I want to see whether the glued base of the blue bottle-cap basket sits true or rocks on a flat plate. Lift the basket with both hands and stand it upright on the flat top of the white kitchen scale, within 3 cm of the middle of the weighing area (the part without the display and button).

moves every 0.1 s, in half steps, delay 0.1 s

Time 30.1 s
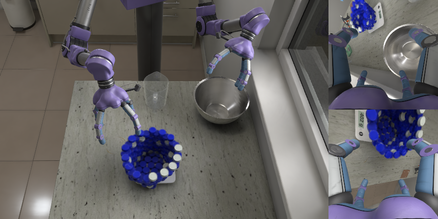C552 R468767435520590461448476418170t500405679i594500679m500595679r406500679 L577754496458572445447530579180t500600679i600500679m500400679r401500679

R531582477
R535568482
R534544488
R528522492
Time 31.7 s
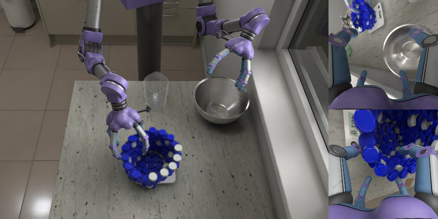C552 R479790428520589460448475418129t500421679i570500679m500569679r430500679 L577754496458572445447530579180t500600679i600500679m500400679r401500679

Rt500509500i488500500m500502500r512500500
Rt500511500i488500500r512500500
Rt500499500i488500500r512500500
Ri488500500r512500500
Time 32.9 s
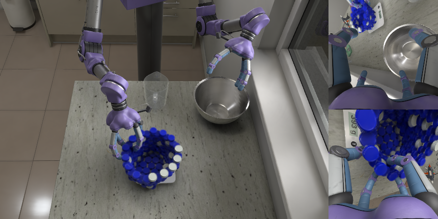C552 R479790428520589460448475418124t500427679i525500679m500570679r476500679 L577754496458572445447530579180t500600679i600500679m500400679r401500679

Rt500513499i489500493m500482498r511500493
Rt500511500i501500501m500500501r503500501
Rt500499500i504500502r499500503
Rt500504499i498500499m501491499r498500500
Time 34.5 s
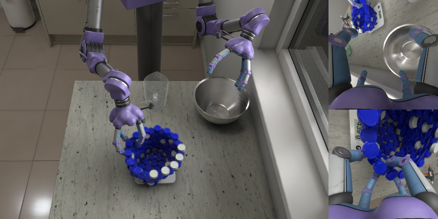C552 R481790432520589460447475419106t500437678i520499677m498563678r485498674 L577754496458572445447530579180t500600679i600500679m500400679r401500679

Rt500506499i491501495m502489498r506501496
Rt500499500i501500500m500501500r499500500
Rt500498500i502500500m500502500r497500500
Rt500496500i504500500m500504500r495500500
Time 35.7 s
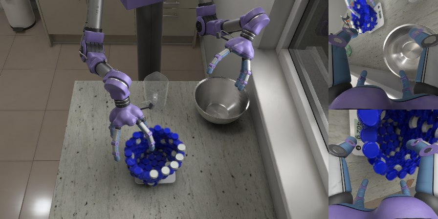C552 R481790432520589460448475418185t500397679i594500679m500602679r407500680 L577754496458572445447530579180t500600679i600500679m500400679r401500679

R492496504t500507500
R479486506t500504500
R467466510
R461442514
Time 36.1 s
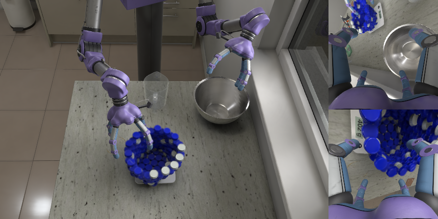C552 R478788433520589460447475419170t500405679i594500679m500594679r406500679 L577754496458572445447530579180t500600679i600500679m500400679r401500679

R463424521
R470412526
R475410530
R481414532
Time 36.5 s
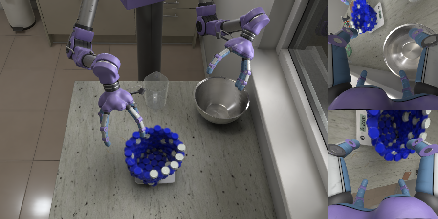C552 R471771438520589459447475419170t500405679i594500679m500594679r405500679 L577754496458572445447530579180t500600679i600500679m500400679r401500679

R485430527
R489448520
R492470512
hold
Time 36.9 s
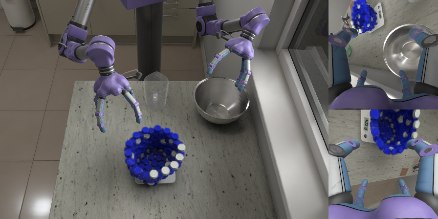C552 R468757443520589460447475419170t500405679i594500679m500594679r405500679 L577754496458572445447530579180t500600679i600500679m500400679r401500679

hold
R504500499i499500500m500499500r501500500
R519500500t500511500i489500500m500488500r512500500
R540502499500498500500
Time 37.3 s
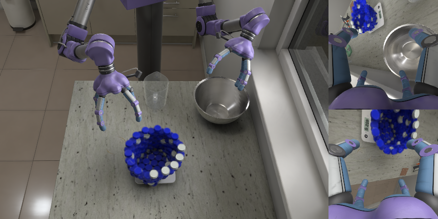C552 R469757443520589460448475418168t500406679i594500679m500594679r406500679 L577754496458572445447530579180t500600679i600500679m500400679r401500679

R568502500500496500500t500510500i489500500m500489500r512500500
R590502501501494503500t500505500i488500500m500488500r512500500
R603502501501492503500t500504500i488500500m500488500r512500500
R609502501501490504500t500505500i488500500m500488500r512500500
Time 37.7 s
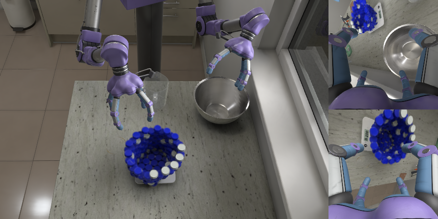C552 R484757443521590462451476416140t500418679i578500679m500577679r423500679 L577754496458572445447530579180t500600679i600500679m500400679r401500679

R609504503503486505500t500508500i490500500m500495500r505500500
R611504503503482505500t500509500i495500500m500495500r505500500
R609504501503478505500t500509500i496500500m500496500r504500500
R608506500503476505500t500501500i497500500
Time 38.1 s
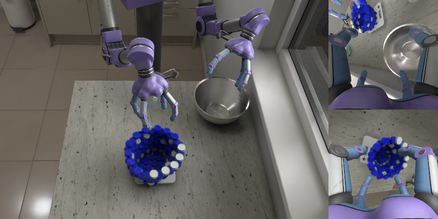C552 R508758444522591466462476411122t500428679i567500679m500569679r431500679 L577754496458572445447530579180t500600679i600500679m500400679r401500679

R608508500504474506500t500506499i488500498m500488498r512500498
R608512500504472506500t500502500i497500500m500497500r503500500
R606516500504470508500t500510499i490500498m500489498r510500498
R602522498506466508500t500502501i506500501m500505501r495500501
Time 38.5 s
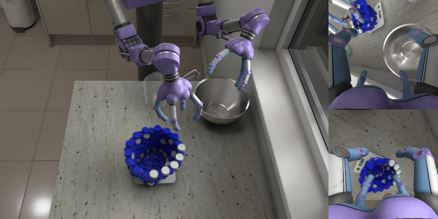C552 R531761444524594474482478404109t500433679i560500678m500561678r439500678 L577754496458572445447530579180t500600679i600500679m500400679r401500679

R596528496506464508500
R589534494506466506500
R580542493504466506500t500499500
R570550492504466506500
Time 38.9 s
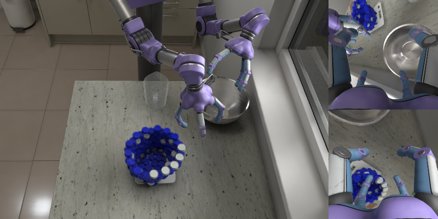C552 R552767444522596486509483402111t500435679i565500679m500565679r435500679 L577754496458572445447530579180t500600679i600500679m500400679r401500679

R555558493504470506500
R542562493503476503500
R530566493501484503500
R517568493500490500500
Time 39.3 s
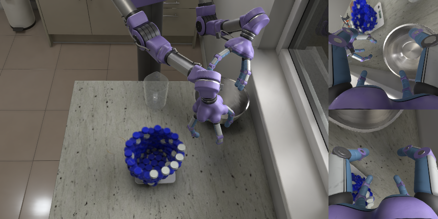C552 R563778444520598493529488405112t500434679i566500679m500565679r435500679 L577754496458572445447530579180t500600679i600500679m500400679r401500679

R508570496500494500500
R499574497
R496572501
R492572506
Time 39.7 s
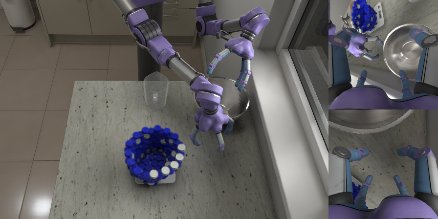C552 R565794443519598495534489407112t500434679i566500679m500565679r435500679 L577754496458572445447530579180t500600679i600500679m500400679r401500679

R493562508
R495548509
R496524505
hold
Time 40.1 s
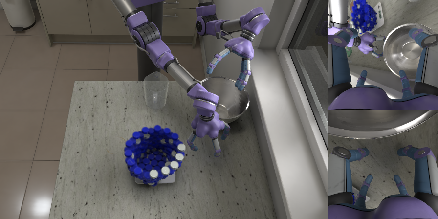C552 R564806445519598495534488407112t500434679i566500679m500565679r435500679 L577754496458572445447530579180t500600679i600500679m500400679r401500679

hold
hold
R500500500t500496500i504500500m500504500r496500500
Rt500478501i522500501m500522501r477500501
Rt500454495i548500495m500548495r452500495
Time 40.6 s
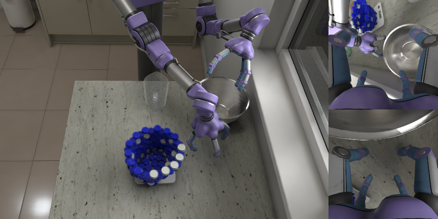C552 R564806445520598495534488407117t500431679i568500679m500568679r432500679 L577754496458572445447530579180t500600679i600500679m500400679r401500679

Rt500445486i554500489m500554489r446500489
Rt500454480i549500482m500549482r451500482
Ri529500485m500529485
Rt500489492
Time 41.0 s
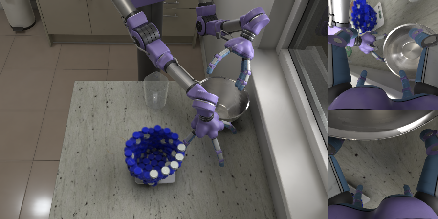C552 R564806445520598495534488407195t500374667i630500667m500629667r370500667 L577754496458572445447530579180t500600679i600500679m500400679r401500679

hold
Rm500502499
Rr499500499
Rt500500499
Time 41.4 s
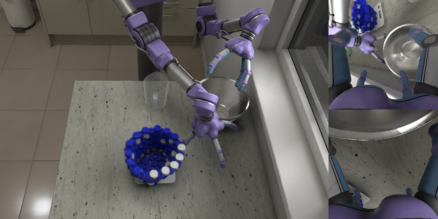C552 R564806445520598495534488407195t500363659i637500662m500638662r362500662 L577754496458572445447530579180t500600679i600500679m500400679r401500679

R499506502
R497518508
R494526513
R487528513
R479524506
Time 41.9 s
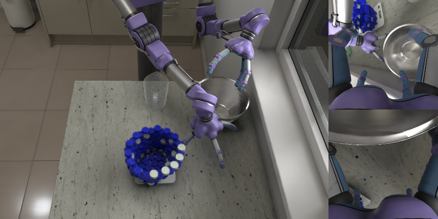C552 R563809447520598495534488407195t500363659i637500662m500638661r362500662 L577754496458572445447530579180t500600679i600500679m500400679r401500679

R472514497
R460504489
R447502482
R432504475r494500496
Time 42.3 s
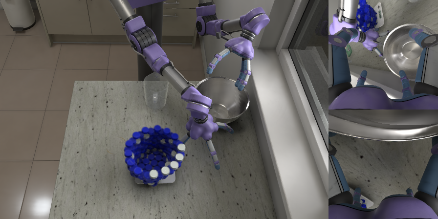C552 R558812447520598495534488407195t500363659i637500662m500638661r367500665 L577754496458572445447530579180t500600679i600500679m500400679r401500679

R427502471r491500494
R425500473r490500493 L500500500
R425500473r489500492
R432502475r488500491
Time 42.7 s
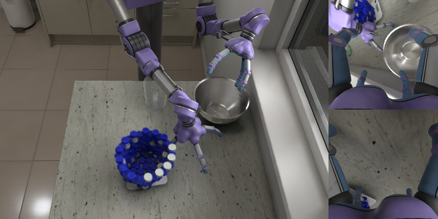C552 R544812442520598495534488407195t500363659i637500662m500638661r368500666 L577754496458572445447530579180t500600679i600500679m500400679r401500679

R446500480r488500491
R468498487
R487500494r490501493
R498500499
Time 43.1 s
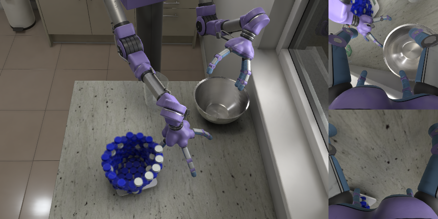C552 R534813438520598495534488407195t500363659i637500662m500638661r363499662 L577754496458572445447530579180t500600679i600500679m500400679r401500679

R500500500
Rr495500495
Rr497500497
Rr498500497
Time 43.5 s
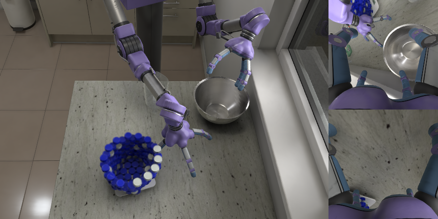C552 R534813438520598495534488407195t500363658i637500662m500638661r358500659 L577754496458572445447530579180t500600679i600500679m500400679r401500679

R500500494r501500500
R502500482r502500501
R494498475
R480498472
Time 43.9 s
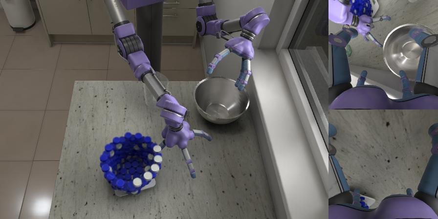C552 R534813436520598495534488407195t500363658i637500662m500638661r362500661 L577754496458572445447530579180t500600679i600500679m500400679r401500679

R463500471
R446500465
R434502463r492501495
R431500462r491501494
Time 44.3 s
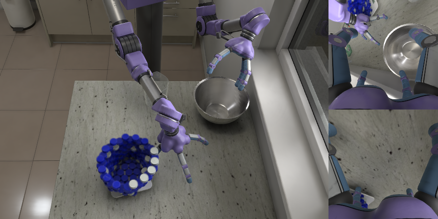C552 R528813430520598495534488407195t500363658i637500662m500638661r368500666 L577754496458572445447530579180t500600679i600500679m500400679r401500679

R432500463r490500493
R432500463r489500492
R437500466r489500491
R448498472r489500491
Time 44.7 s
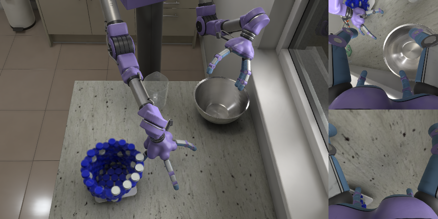C552 R514813422520598495534488407195t500363659i637500662m500638661r366500665 L577754496458572445447530579180t500600679i600500679m500400679r401500679

R475496487r490500492
R507492504
R535478520r490500493
R556460536r496500497
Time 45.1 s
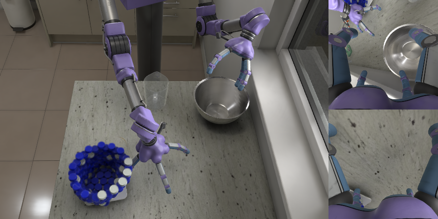C552 R509812419520598495534488407195t500363658i637500662m500638661r361500661 L577754496458572445447530579180t500600679i600500679m500400679r401500679

R558438541r501500501
R556420542r504500502
R546414539
R535418535r502500501
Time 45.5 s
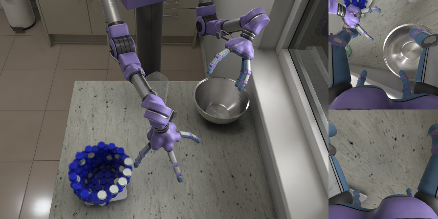C552 R520799427520598494533487407195t500363658i637500662m500638661r360500660 L577755496458572445447530579180t500600679i600500679m500400679r401500679

R525430527
R515446518
R509468510
R505486504
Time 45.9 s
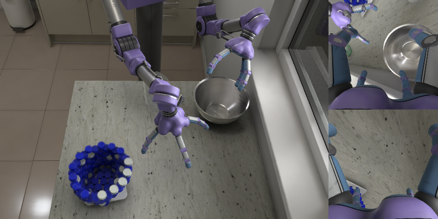C552 R526786433520598494533487407195t500363658i637500662m500638661r362500662 L577754496458572445447530579180t500600679i600500679m500400679r401500679

hold
hold
hold
hold
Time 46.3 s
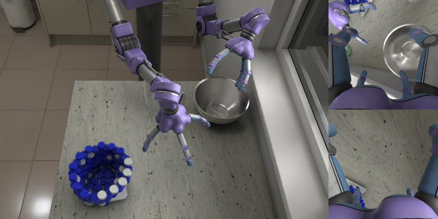C552 R527783434520598494534488407195t500363658i637500662m500638661r362500662 L577754496458572445447530579180t500600679i600500679m500400679r401500679

hold
hold
hold
hold
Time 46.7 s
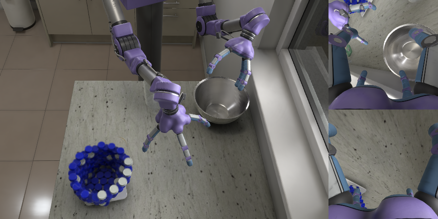C552 R527783434520598495534488407195t500363658i637500662m500638661r362500662 L577754496458572445447530579180t500600679i600500679m500400679r401500679

hold
hold
hold
hold
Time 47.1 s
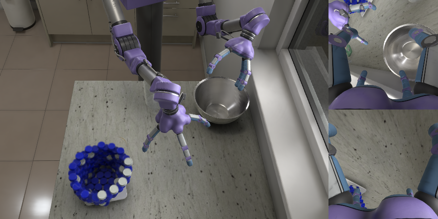C552 R527783434520598495534488407195t500363658i637500662m500638661r362500662 L577754496458572445447530579180t500600679i600500679m500400679r401500679

done
